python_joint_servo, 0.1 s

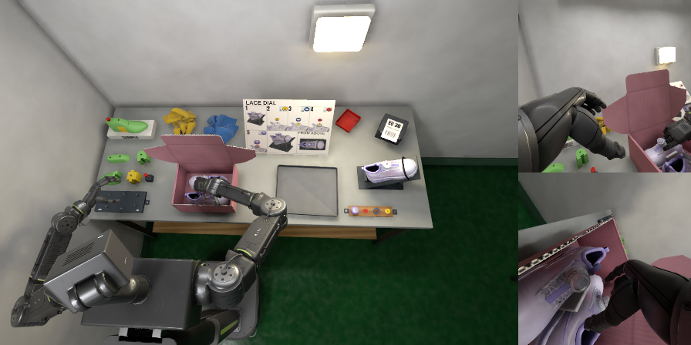R joints 57 29 -94 89 52 -27 -27, 505 0 108, 43 0 -90, 0 100 0, 46, tips 13 -1 104, 13 79 105, 5 36 62, -8 34 55, -18 33 50. L joints -40 49 33 133 90 -31 5, 401 281 346, 35 -64 -68, -90 -2 -44, 68, tips 13 1 105, 18 -79 106, 3 -80 105, -10 -80 102, -24 -81 89. Torso joints 880. Base. Camera 64 -358 1389, 37 8 -93, 3 -100 -7
right.servo_j([0.992, 0.507, -1.636, 1.546, 0.905, -0.472, -0.469])
right.gripper.move(0.046)
right.move_thumb(0.013, -0.001, 0.104)
right.move_index(0.013, 0.079, 0.105)
right.move_middle(0.005, 0.036, 0.062)
right.move_ring(-0.008, 0.034, 0.055)
right.move_little(-0.018, 0.033, 0.050)
left.servo_j([-0.694, 0.863, 0.572, 2.323, 1.563, -0.538, 0.094])
left.gripper.move(0.068)
left.move_thumb(0.013, 0.001, 0.105)
left.move_index(0.018, -0.079, 0.106)
left.move_middle(0.003, -0.080, 0.105)
left.move_ring(-0.010, -0.080, 0.102)
left.move_little(-0.024, -0.081, 0.089)
torso.move(0.880)
base.move(0.000, 0.000, 0.000)

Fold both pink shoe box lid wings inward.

right.servo_j([1.050, 0.559, -1.594, 1.673, 0.933, -0.558, -0.412])
right.gripper.move(0.041)
right.move_thumb(0.013, 0.004, 0.104)
right.move_index(0.013, 0.072, 0.105)
right.move_middle(0.005, 0.036, 0.061)
left.servo_j([-0.394, 0.789, 0.292, 2.409, 1.016, -0.586, 0.565])
left.gripper.move(0.048)
left.move_thumb(0.013, -0.011, 0.105)
left.move_index(0.018, -0.068, 0.106)
left.move_middle(0.003, -0.068, 0.105)
left.move_ring(-0.010, -0.068, 0.102)
left.move_little(-0.023, -0.074, 0.092)
